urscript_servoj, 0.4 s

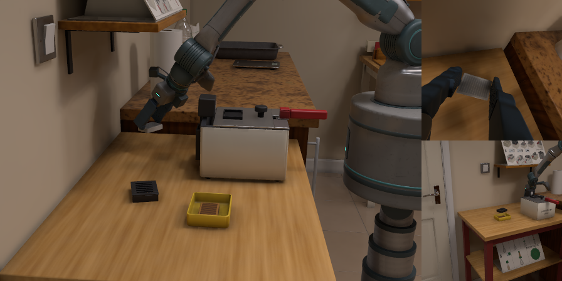R joints -36 51 89 114 -36 103, 672 309 86, 59 -23 -77, -25 -96 10, 57. Torso joints 229. Camera -32 1523 473, 38 -87 -31, -91 -41 2
servoj([-0.6360, 0.8884, 1.5504, 1.9901, -0.6271, 1.8017])
rq_move(93)
set_torso([0.229])

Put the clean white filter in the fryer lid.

servoj([-0.6364, 0.6111, 1.9023, 1.7862, -0.4889, 1.8476])
rq_move(120)
